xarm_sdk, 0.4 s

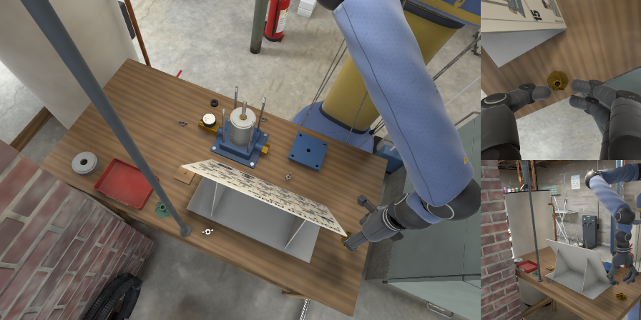R 781 167 80, -1 0 -100, -94 35 1, 31, tips 0 -28 158, 15 26 160, -15 26 160. Base. Camera 1124 -87 900, -38 -18 -91, -54 84 6
arm.set_servo_cartesian([781.0, 166.8, 79.9, 179.4, -0.4, -110.4])
arm.set_gripper_position(173)
arm.move_thumb(0.0, -27.8, 158.5)
arm.move_index(15.2, 25.7, 159.8)
arm.move_middle(-15.2, 25.8, 159.9)
base.move(0.0, 0.0, 0.0)

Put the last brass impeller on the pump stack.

arm.set_servo_cartesian([787.8, 170.4, 64.7, 180.0, 0.1, -110.3])
arm.move_thumb(0.0, -28.0, 158.7)
arm.move_index(15.2, 25.6, 159.9)
arm.move_middle(-15.2, 25.8, 160.0)
